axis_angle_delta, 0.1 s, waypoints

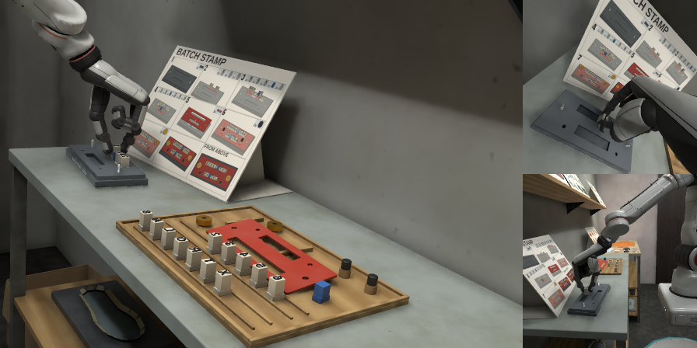R 525 154 56, 0 -1 -100, 99 -10 0, 0, tips 30 49 176, 30 83 178, 7 58 91, -14 54 83, -30 53 77. Base. Camera 15 -1037 388, 58 76 -27, 81 -58 12

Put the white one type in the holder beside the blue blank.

position: -0.1 -0.2 -0.5; rotation: -0.37 -0.92 0.14 0.1; gripper: 0.0; thumb: 0.1 0.5 -0.1; index: -0.1 -0.4 -0.1; middle: 0.0 0.0 0.0; ring: 0.0 0.0 0.0; little: 0.1 0.0 0.1
base: 0.0 0.1 0.0
